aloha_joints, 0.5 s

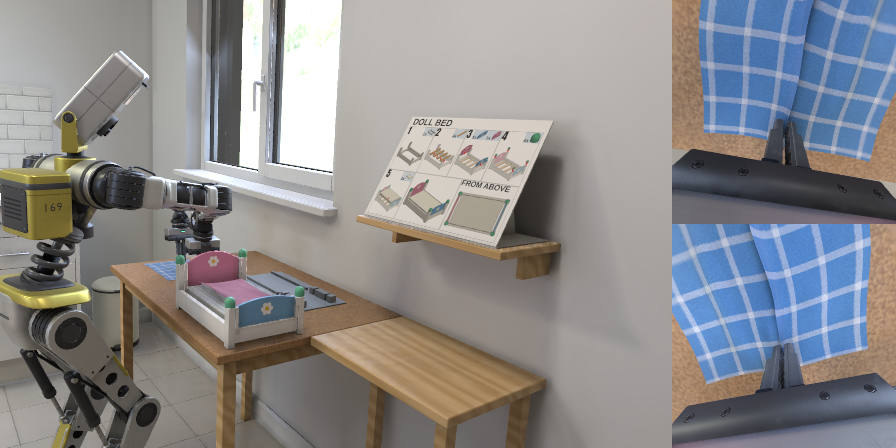R joints 81 4 -105 64 -90 66 -10, 501 26 15, 4 10 -99, 95 -33 0, 4. L joints 81 27 -103 54 -79 70 -84, 565 212 15, -3 -12 -99, -95 32 -1, 5. Torso joints 368. Base. Camera -753 -1443 547, 80 57 -18, 59 -81 6
[1.409, 0.475, -1.797, 0.936, -1.383, 1.223, -1.474, 0.05, 1.418, 0.075, -1.836, 1.118, -1.570, 1.151, -0.181, 0.03, 0.368, 0.000, 0.000, 0.000]

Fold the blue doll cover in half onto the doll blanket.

[1.408, 0.476, -1.798, 0.939, -1.385, 1.221, -1.472, 0.07, 1.419, 0.076, -1.836, 1.121, -1.571, 1.150, -0.179, 0.06, 0.368, 0.000, 0.000, 0.000]
